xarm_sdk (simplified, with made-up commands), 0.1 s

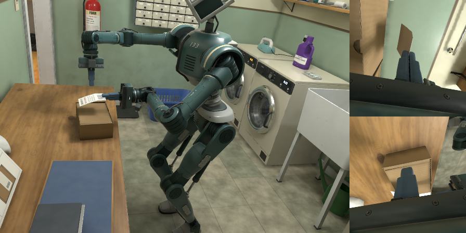R 540 -108 955, 0 24 -97, -100 -2 0, 0. L 498 18 942, 100 1 0, 0 0 100, 0. Base. Camera 688 1168 1463, -38 -81 -45, -92 36 14
right.set_servo_cartesian([540.5, -108.4, 954.9, -180.0, 14.1, -89.1])
right.set_gripper_position(0)
left.set_servo_cartesian([498.4, 17.9, 941.6, 89.9, -0.2, 90.3])
left.set_gripper_position(1)
base.move(0.0, 0.0, 0.0)

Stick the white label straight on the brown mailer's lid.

right.set_servo_cartesian([540.4, -108.3, 954.8, -179.9, 14.2, -89.1])
right.set_gripper_position(3)
left.set_servo_cartesian([498.4, 18.2, 941.5, 89.9, -0.2, 90.3])
left.set_gripper_position(0)
base.move(0.4, -5.2, 0.1)
